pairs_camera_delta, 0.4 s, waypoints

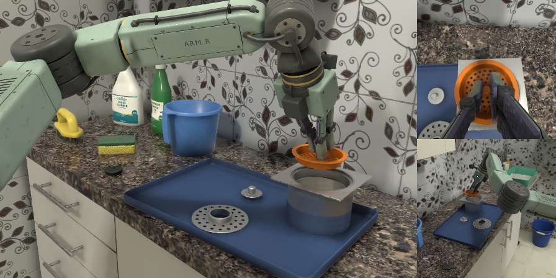R 194 9 745, 33 71 62, 73 23 -65, 10. Base. Camera 1211, 1 -95 -31

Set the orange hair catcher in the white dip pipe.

position x=+6 y=+16 z=-1 rotation rx=-0.4 ry=+0.6 rz=-0.1 grip=-10 | base forward=+0 left=+0 turn_left=+0.0
